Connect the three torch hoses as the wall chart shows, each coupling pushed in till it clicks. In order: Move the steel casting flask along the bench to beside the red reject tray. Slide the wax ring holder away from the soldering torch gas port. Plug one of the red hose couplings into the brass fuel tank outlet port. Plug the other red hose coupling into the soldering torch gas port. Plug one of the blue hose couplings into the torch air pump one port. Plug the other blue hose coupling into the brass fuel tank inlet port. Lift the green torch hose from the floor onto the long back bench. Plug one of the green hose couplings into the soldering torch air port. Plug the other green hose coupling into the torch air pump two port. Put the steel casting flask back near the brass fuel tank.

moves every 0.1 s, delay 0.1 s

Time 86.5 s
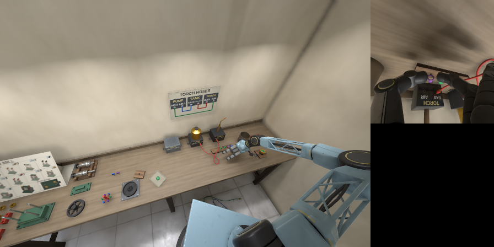C545 R612742409468589531420492440018t500478658i530623658m500520660r470624657e667611301 E515545

R500485500e501492495
R500490500e501494496
R500495500e501497497
Re501500498
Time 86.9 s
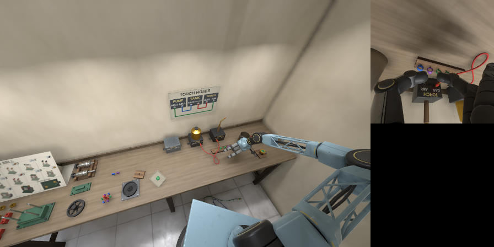C545 R612735409468589531420492440018t500478658i530623658m500520660r470624657e668607299 E515545

hold
R500500500
hold
R500500499500501500500
R500501497499502500500
